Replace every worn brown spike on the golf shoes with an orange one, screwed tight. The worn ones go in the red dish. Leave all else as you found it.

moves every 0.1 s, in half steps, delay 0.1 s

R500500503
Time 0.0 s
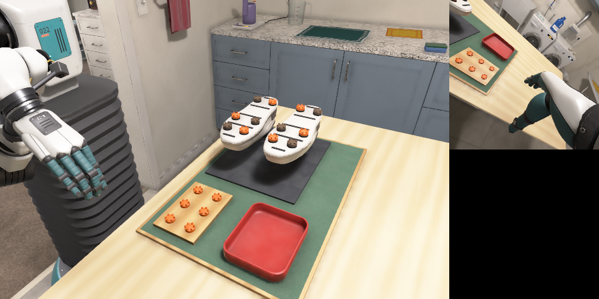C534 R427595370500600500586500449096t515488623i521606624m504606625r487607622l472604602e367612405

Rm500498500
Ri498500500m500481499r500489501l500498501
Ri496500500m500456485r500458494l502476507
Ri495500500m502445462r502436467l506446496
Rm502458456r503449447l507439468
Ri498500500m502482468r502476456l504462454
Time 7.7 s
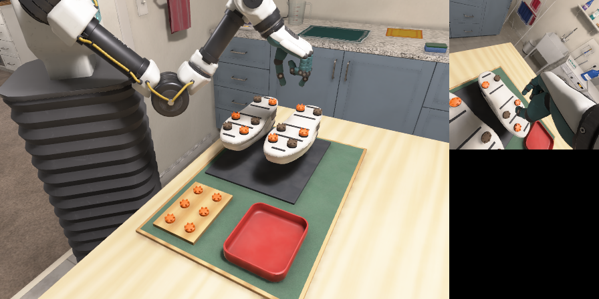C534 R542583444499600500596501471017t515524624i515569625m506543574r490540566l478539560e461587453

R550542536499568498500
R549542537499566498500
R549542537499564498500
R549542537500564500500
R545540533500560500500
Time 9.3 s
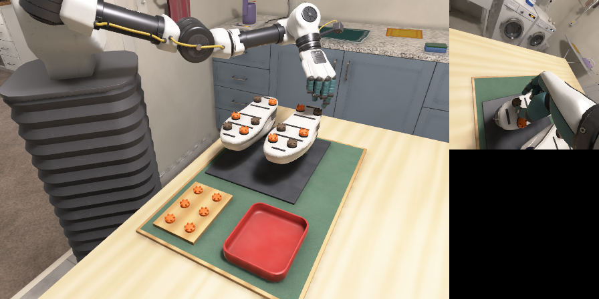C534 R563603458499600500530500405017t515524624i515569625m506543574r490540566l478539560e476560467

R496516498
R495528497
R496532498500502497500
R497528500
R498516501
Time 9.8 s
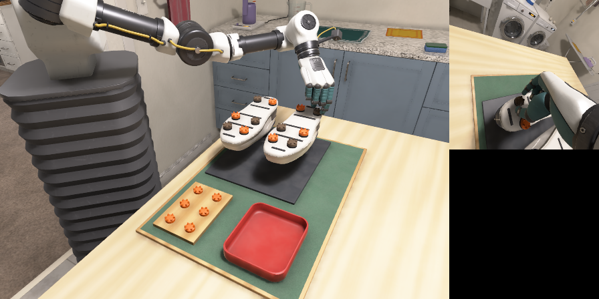C534 R562609458500600500529500404017t515524624i515569625m506543574r490540566l478539560e476563466

R498506501500500500500
hold
hold
Rt500505500i500495500
hold
Rt500505500i500495500
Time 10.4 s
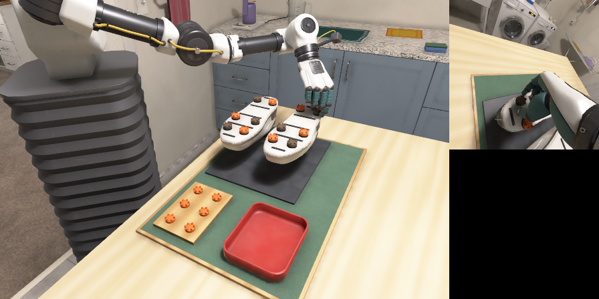C534 R562609458500600500529500404013t515527624i515566625m506543574r490540566l478539560e476562466

Rt500505500i500495500
Rt500499500i500495500
Rt500505499i500495499
Rt501513496i502487496m500500497r500500497l501500498
Rt502522492i503480492
R498500501500490500500t502523492i504479492m500500497r500500497l501500497
R497500500500474500500t502524492i504478491m500500497r500500497l501500497
R497500500500460500500m500500497r500500497
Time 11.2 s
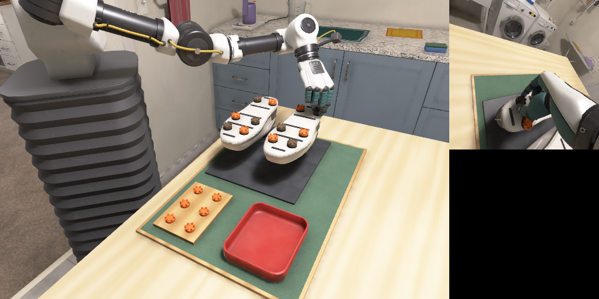C534 R562610458500600500533500406008t515530624i516563625m506544571r490540563l479539557e474566466

R497500500500450500500m500500497r500500497l500500498
R498500501500444500500t499523492m500500497r500500497l500500498
R498500501499442498500
R500500503499442498500t496523492m500500497r500501497l500501498
R500500503500442500500
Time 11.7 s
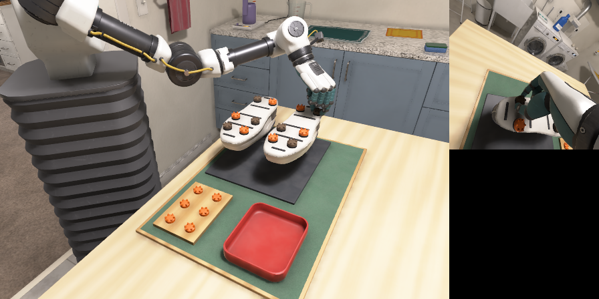C534 R562609457500600500570500429008t519530624i515562625m506544567r490540559l479539554e466579463

R498500501500452500500t496523492m500500497l500501498
hold
Rt500523492i504477491m500501498r500501499l500501499
R499500498500500500500
hold
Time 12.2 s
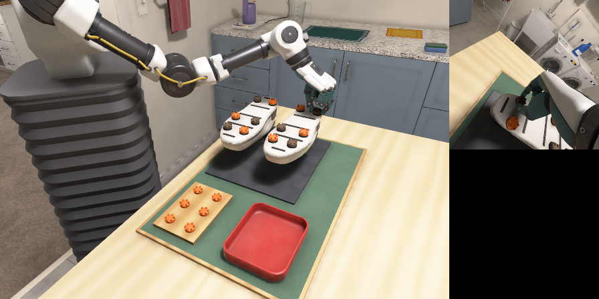C534 R562609458500600500587500450009t515530624i515562625m506545563r490542557l478541551e464582461

Rt501523492r499501499l500501499
R497500500500496500500t501522493i504479492
R497500500500474500500t501520494i504480493r500501499
R498500501500446500500t500518494i503482493
R498500501500422500500t501517495i502483494
R498500501500408500500i501484494
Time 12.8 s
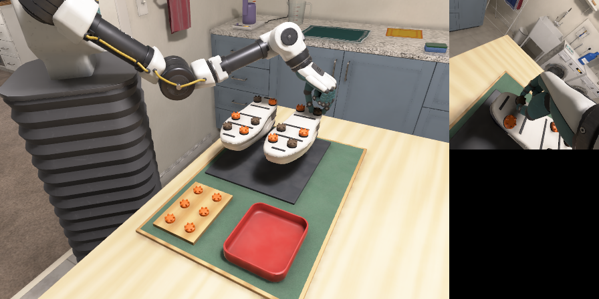C534 R562609458500600500596500473009t514530624i516563625m506545563r490543556l478542550e463585456

R497500500500404500500t501516495i502484495
R497500500500402500500i502485495
R499500498500400500500
R499500498500400500500
R499500498501400502500
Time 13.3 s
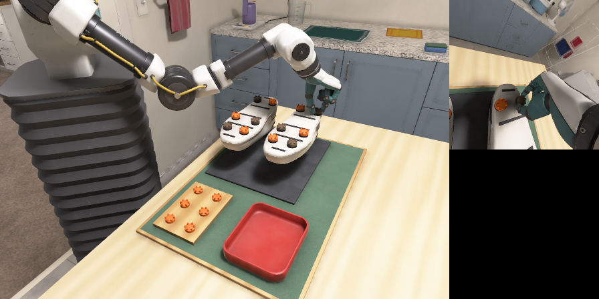C534 R562609458500600499585501553009t515530624i516563625m506545563r490543556l478542550e468582442

R499500498501404502500t500515496
R499500498503414500500
R499500498503428500500
R497500500500454500500
R498500501500478500500
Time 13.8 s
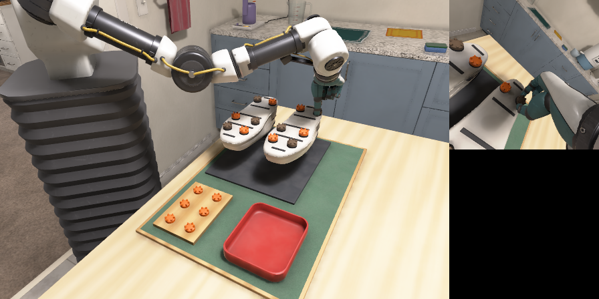C534 R562609458500600500528500596009t515530624i516563626m506545563r490543556l478542550e481564438

hold
hold
R499500498498502501500t501513496i502487496
R497502500498506501500t500505499i501495499
R497502500500528500500t500499500i500501500
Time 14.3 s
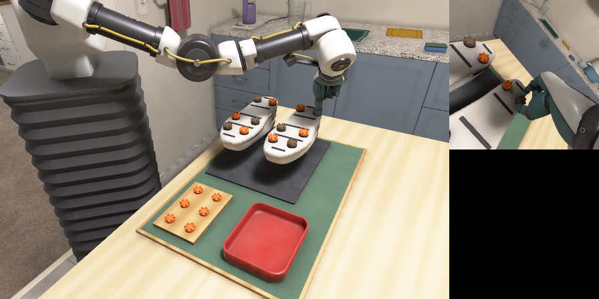C534 R562609458500600500524500597009t515530624i516563626m506545563r490543556l478542550e481563438

R498502501500552500500t500497500i500502500
R497502500500578500500t500495500i500504500
R497502503500598500500t500495500i499504500m500499504r500500503l500499503
R495502504500612500500t500497500i499503499m500498507r500499504
R497500505500616500500m500498508r500498507l501498506
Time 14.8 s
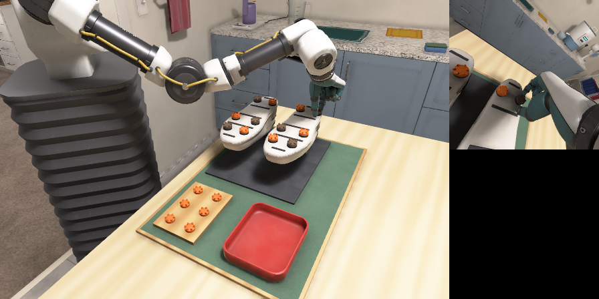C534 R562609457500600500574500567017t515525625i515569626m506544565r490543557l478541552e468582442

R498500504500618500500m500498504l501499503
R500500503500616500500i500499500m500500502r499500504l501498503
R500502503498614501500m500500502r500500502l501499503
R498502504497614500500r500500502
R498502504497612500500l500500502
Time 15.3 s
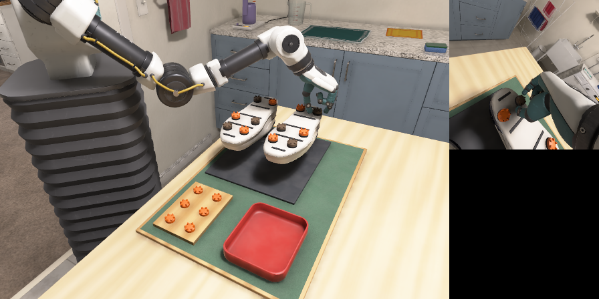C534 R562609457500600501596501473016t515524624i515569625m506542572r490541564l479539558e463584458

R498502504498610501500m500501501r500500502
R500500503498602501500m500501501r500499501l500500501
R498498501498586501500m500501501
R498500501498570501500m500501501
R497500500498546501500
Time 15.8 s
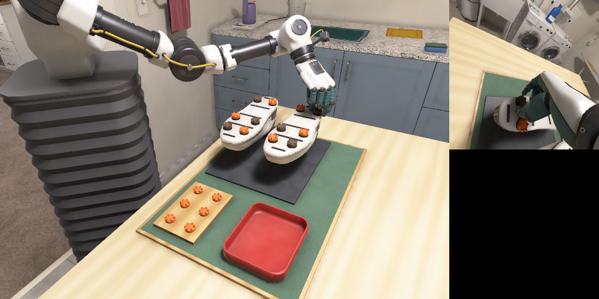C534 R562609458500600500543500410017t515524624i515569625m506543573r490540566l479539559e474566466

hold
hold
hold
R498500501t500505500i500496500
hold
Rt500505500i500496500
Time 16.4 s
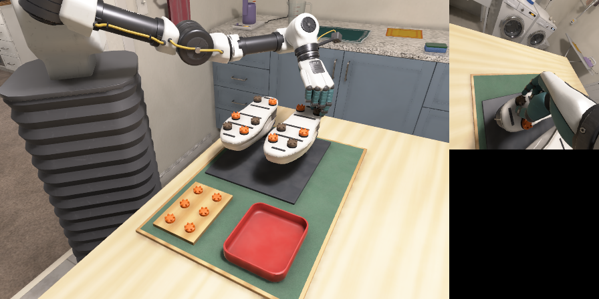C534 R562609457499600500529500404014t515526625i515567625m507543574r490540566l479539559e476562466

R498500501500498497500t500502500i500496500
Rt500500499i500496500
R498502501500494500500t500502500i500499500
R498502501500472500500t501508498i501495498r500500499l500500499
R497502503500448500500t501513497i501490497m500500497r500500497l500500498
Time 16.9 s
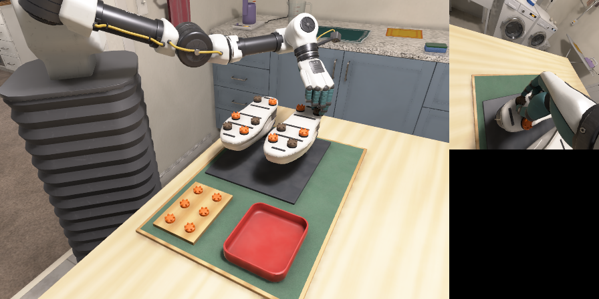C534 R563609458500600500533500406011t515528625i515565626m507543574r490540566l479539559e474566466

R496500501500422500500t501516496i502486496l501500497
R497500500500404500500t501514496m500500497r500500497
R497500500500392500500t501514496m500500497r500500497l501501497
R497500500500390500500m500500497r500500497
R497500500500386500500m500500497r500500497l500500498
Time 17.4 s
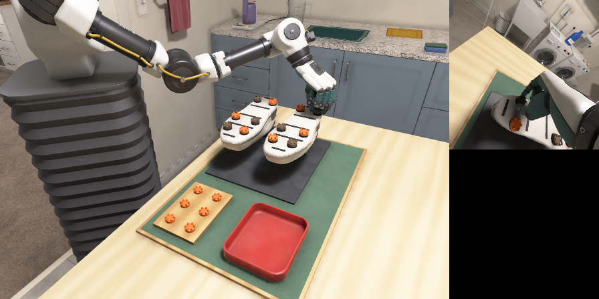C534 R562609458499600500589501454009t516530624i515564625m507544570r490540562l479539555e463583459

R497500500502386499500t500514496m500500497r500500497l500500498
R498500501502384499500
R498500501500384500500i502486495m500500497r500501498l500501498
R500500500500382500500
R500500500501384502500m500500497r500501499
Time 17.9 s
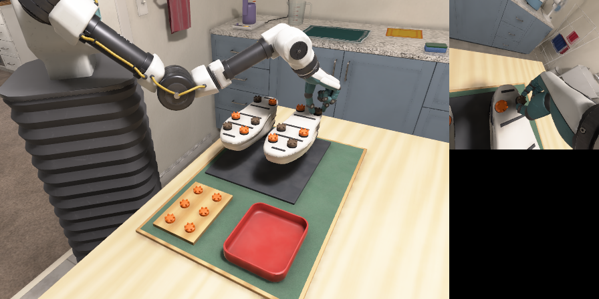C534 R562609458500600499587501549009t516530624i515564625m507544565r490540558l479540552e468582443

R499500498503394500500
R497500500503412500500t499514496i502486496m500501498r499501499l500501499
R498500501501430502500
R498500501501458502500
R498500501501482502500r500501499
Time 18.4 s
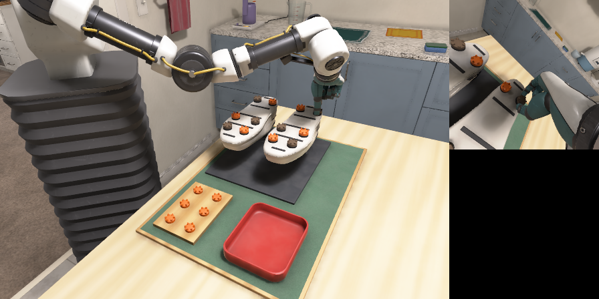C534 R562609458500600500527500596009t516530624i515564625m507545562r490541557l478541551e481564438

hold
hold
Rt499511497i502489497
R497500500500506500500t500504499i501496499
R497500500500528500500t500499500i500501500
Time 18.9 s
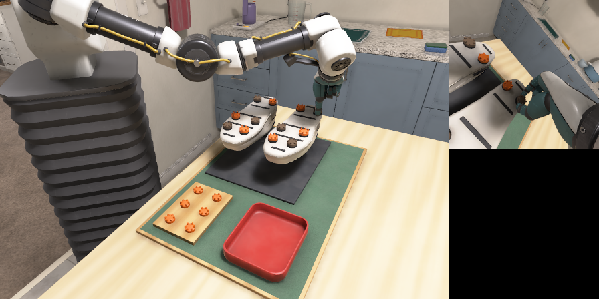C534 R562609458500600500524500597009t515530624i515564625m507545562r490542556l478541551e481564438

R498500501498552501500t500497500i500503500
R497500503498576501500t500496500i499503500
R497502503500596500500i500502500
R495502504500610500500
R497500503500616500500t500499500m500499505r500498503l501498502
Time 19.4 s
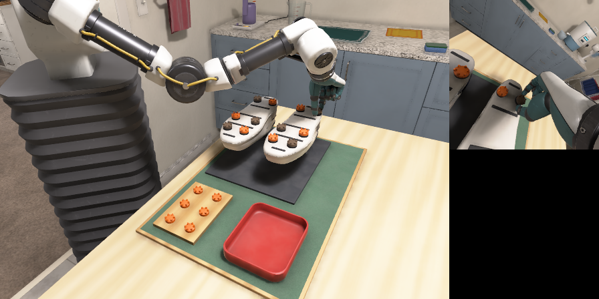C534 R562609457499600500574500567015t515526624i515568625m507545562r490542556l478541551e468582442

R498500504499616498500t500499500m500498507r500498506l500498505
R500502503499616498500i500501500m500498508r500500505l500498505
R498502504497616500500m499500506r500500503
R500502503498614501500m499500502r500500502l501500502
R498500504498612501500m500500502r500500502l501500502
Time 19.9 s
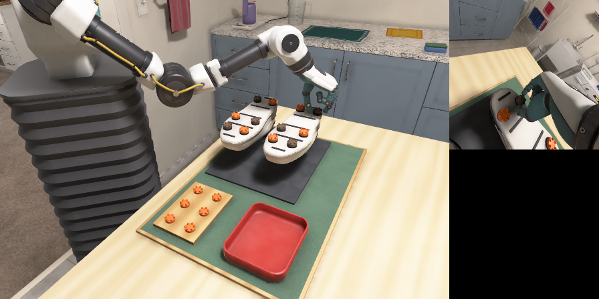C534 R562609457500600501596500473016t515525624i515569625m506543571r490541562l478539556e463584458

R500500503498610501500m500500502r500500502
R498500504497602500500r500500502l500500502
R498500501497588500500r500500502
R498500501498572501500m500501501r500500502
R497498500500544500500
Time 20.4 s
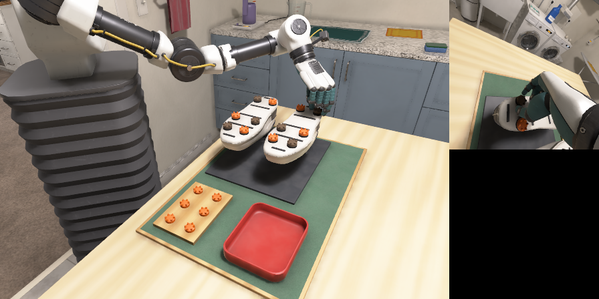C534 R562609458500600500542500409016t515525624i515569625m506543573r490540565l479539559e474566466

R497500500500518500500
hold
R498500501500500500500
hold
Rt500505500i500495500
hold
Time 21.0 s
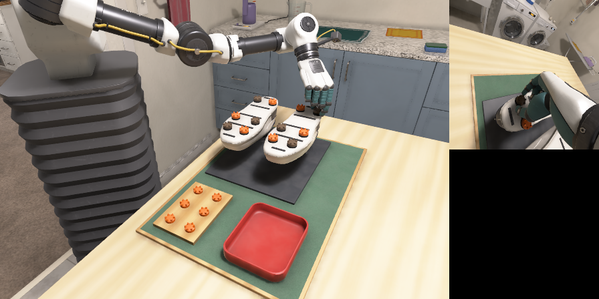C534 R562609458500600500529500404016t515525624i515569625m506543574r490540566l479539559e475563466

Ri500495500
R498500501500498500500t500499500i500495500
R498500501500486500500t500503499i500496499
R498502501500460500500t501509498i501491498m500500498r500500498l500500499
R498502501500436500500t501515496i502487496m500500497r500500497l501500497
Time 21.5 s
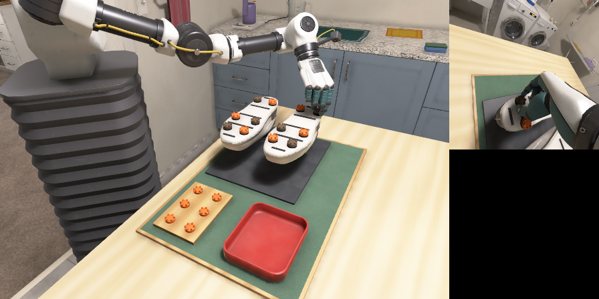C534 R562609458500600500535500407011t515528624i515564626m506544574r490540566l479539559e473567466

R496500501500414500500i502486496m500500497
R497500500500398500500t501513497i502487496m500500497r500500497l501501497
R497500500499392498500t500508498i501492497m500500497r500500497l501501498
R498500501499390498500t500510498i502489497m500500497l500501498
R498500501500388500500t500512497i502488497m500500497r500500497l500500498
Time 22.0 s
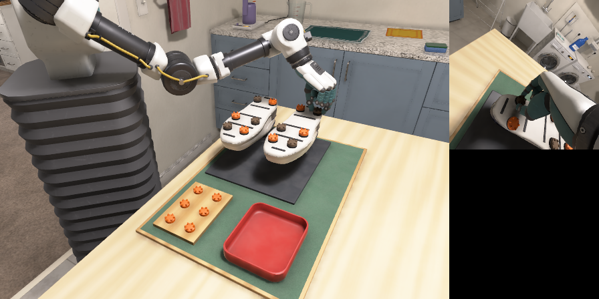C534 R562609457500600500592500461009t516530624i515564625m507544569r490540561l479540555e463584458

R498500501500384500500t500513496i502486496m500500497l500500498
R498500501502384499500t500514496i502485495m500500497r500501497l500501498
R498500501503384500500m500500497l500501498
R498500501501382502500m500500497
R498500501501386502500m500501498r499501498l500501499
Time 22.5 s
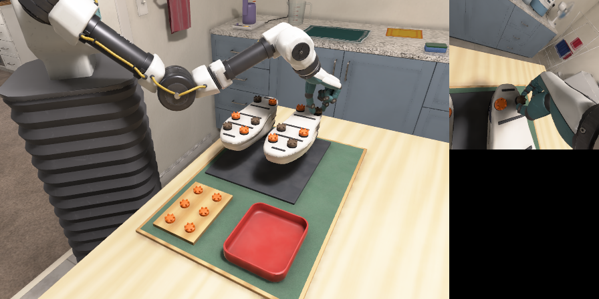C534 R562609458500600499583500556009t515530624i515564625m507544565r490541558l479541552e469581441

R498500501501402502500
R498500501501418502500
R497500503501440502500
R496500501501468502500
hold
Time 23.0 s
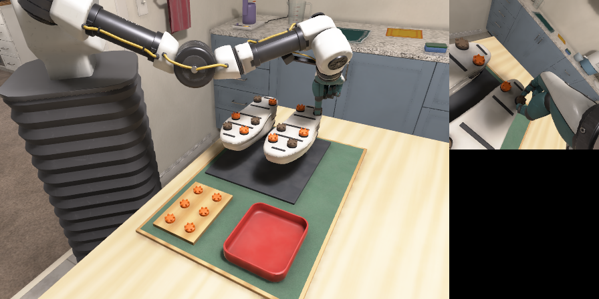C534 R562609458500600500525500597009t515530624i515564625m507545563r490542556l478542551e481563438

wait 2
Rt500510497i502489497r500501499
Rt500505499i501494499r500501500
R498500501t500501500i500499500r500499500
R498500501499514498500t500498500i500502500r500499500
R498500501499538498500t500496500i500503500
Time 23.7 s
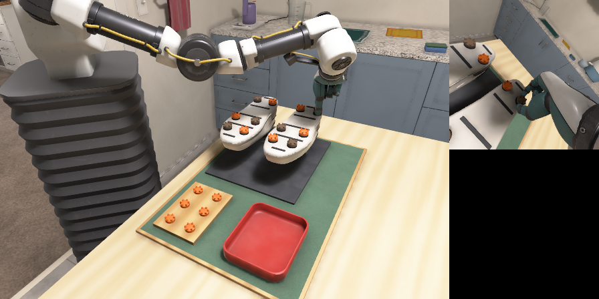C534 R562608457499600500524500597011t515529625i515565626m507545563r490542556l478542551e481564438

R497502503500562500500i500503500
R497502503500586500500t500497500
R497502503500604500500m500499505r500498503l500500503
R497500503502614499500m500500506r500499506l500499504
R498500504499616498500m500500506r500499505
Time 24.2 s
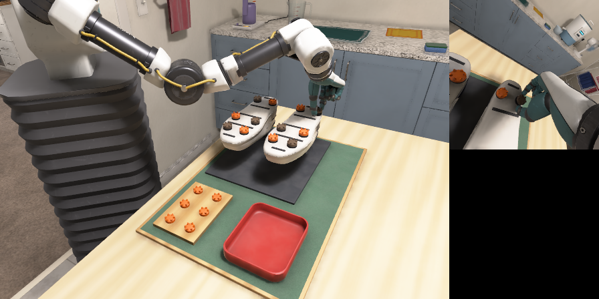C534 R562609457499600500580501560016t515525624i515569626m507544565r490540558l478542553e467583443

R500500503499616498500m500500502l501497504
R500500503499616498500m500500502r500500502l501498503
R498502501498614501500m499500502r500500502l501499503
R498500504498612501500r500500502
R498500504497610500500m500500502r500500502l500500502
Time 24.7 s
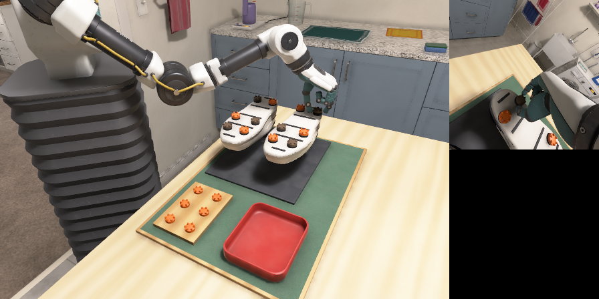C534 R562609457500600501594501466017t515525624i515569626m506544570r490540563l479539558e463583459

R500500503497610500500m500500502r500500502
R500500503498596501500m500500502
R500498503498582501500m500500502
R498500501498562501500
hold
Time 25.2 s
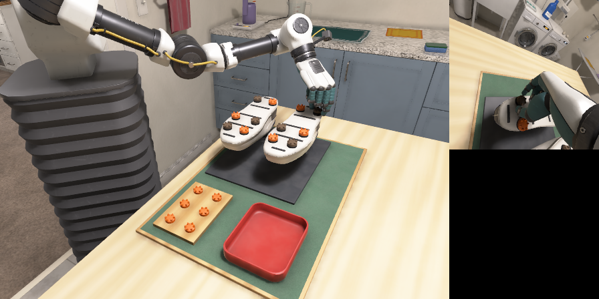C534 R562609458500600500538500408017t515525624i515569626m506544573r490540565l478539560e475565466

R497500500500512500500m500500501
hold
hold
Rt500504500i500495500
Rt500505500i500493500
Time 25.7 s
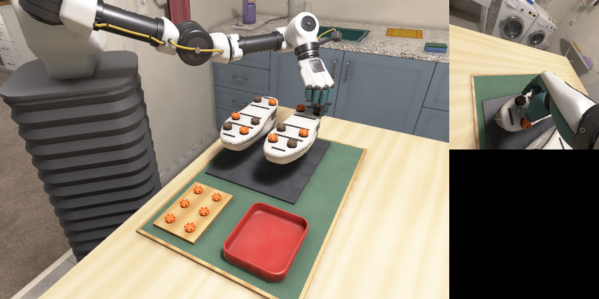C534 R562609458500600500529500404015t515525624i515568626m506544574r490540566l478539560e476562466

R498500501500498500500t500505500i500493500
R498502501500494500500t500502500i500495500
R498502501500472500500t501505499i501493498
R497502503500446500500t501511497i502488496m500500497r500501498l501500498
R496502501500420500500t502515495i503484494r500500497
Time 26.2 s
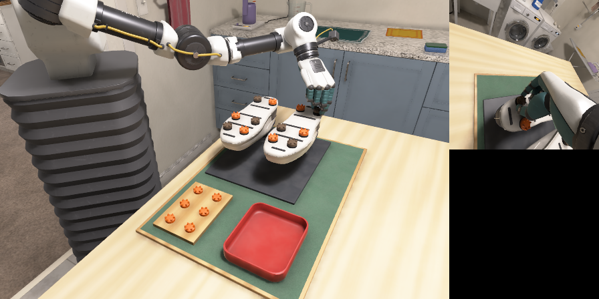C534 R562609458499600500546501411010t515529624i515564626m506544574r490540565l479539559e472569465

R496500501500402497500t501514496m500500497l501501497
R497500500500394497500t501514496i503484495m500500497r500500497
R498500501499390498500t500514496m500500497r500500497l501500497
R498500501500388500500i502484495m500500497l500500498
R497500503500386500500m500500497r500500497l500500498
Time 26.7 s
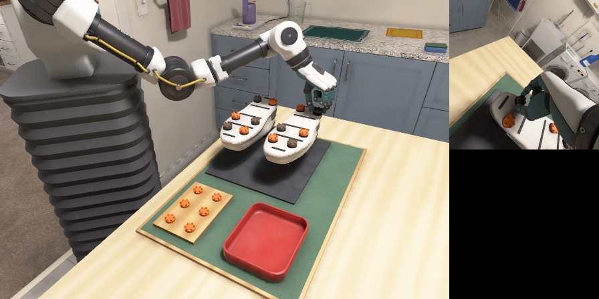C534 R562609457500600500598500482009t516530624i516563626m507544569r490540561l479539555e463585456

R498500501500386500500m500500497l500500498
R497500500500384500500
R497500500500382500500m500500497r500501498l500501498
R497500500501382502500
R497500500501392502500
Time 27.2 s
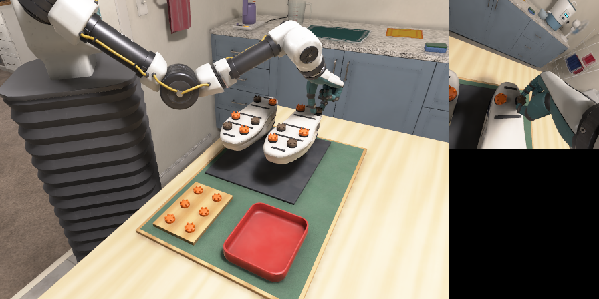C534 R562608458500600499568500573009t516530624i515563626m507544564r490541557l479540552e471579440

R498500501501412502500m500501498r500501499l500501499
R498500501501430502500
R497500500501458502500
R497500500500482500500t499514496r499501499
hold
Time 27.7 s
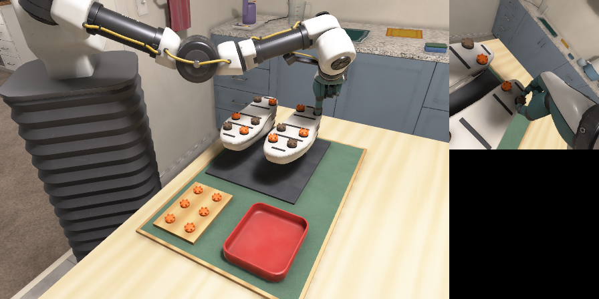C534 R562608458500600500524500597009t516530624i515563626m507545562r490542556l478541551e481563438

hold
R497494500
R497484500
R496468498500506500500
R493458492500510500500
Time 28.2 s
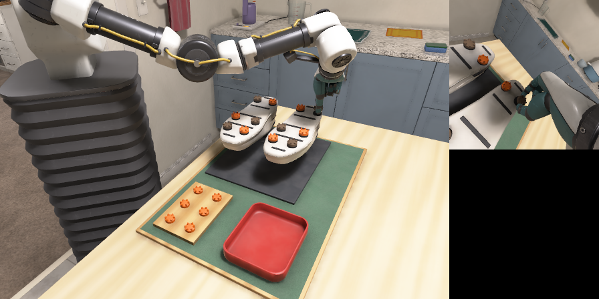C534 R562605457500600500525500597009t515530624i515563626m507545562r490542556l478541551e481564438

R484458469500514500500
R471468440500516500500
R461484412501518502500
R456494401501518502500
R455500396500518500500
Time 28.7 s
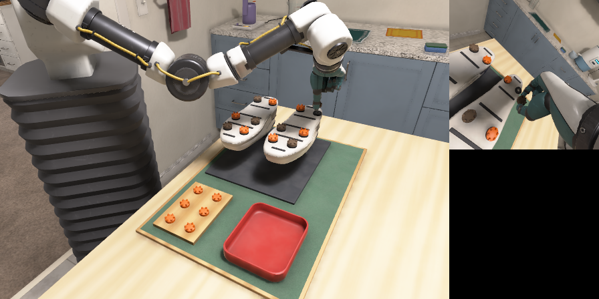C534 R556598441500600500538500592009t515530624i515563626m507545562r490542556l478541551e474573424

R453502398500518500500
R455504396500518500500
R455506396500518500500
R455516396500518500500
R456528398501518502500
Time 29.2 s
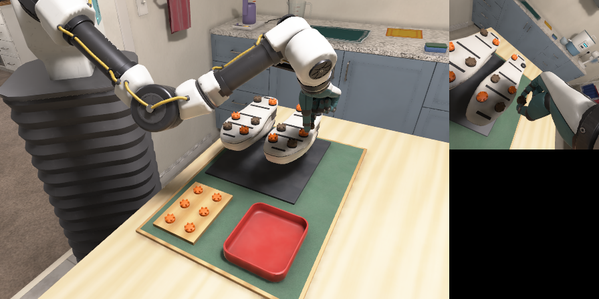C534 R545600414501600500553500585009t515530624i515563626m507545562r490542556l478541551e459577398

R458540404501516502500
R458548404500518500500
R458554406500518500500
R460554405500518500500
R461554407500518500500
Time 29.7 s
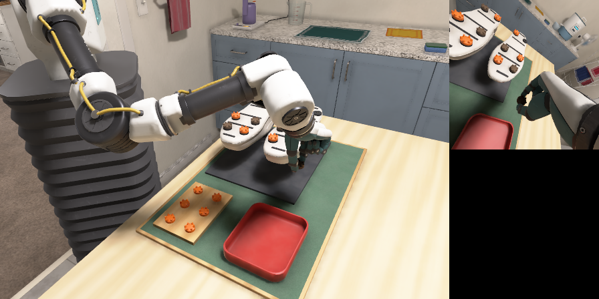C534 R534611389500600501565499576009t515530624i515563626m507545562r490542556l478541551e442571377

R461552409498518501500
R465550417498518501500
R469548428499518498500
R478548453499516498500
R486544475500512500500
